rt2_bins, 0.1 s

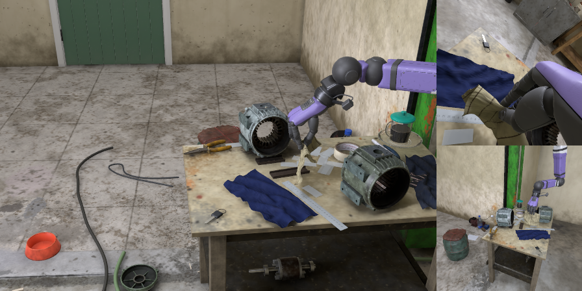R 243 149 716, -2 -3 -100, 74 67 -4, 0, tips 15 41 123, 21 52 120, 2 49 123, -12 48 120, -28 50 106. Base. Camera -351 1284 1395, 54 -69 -48, -79 -62 0

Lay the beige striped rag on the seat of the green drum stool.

0 127 111 130 124 129 121 255 128 128 128 128 128 128 128 128 128 128 128 128 128 128 128 128 128 128
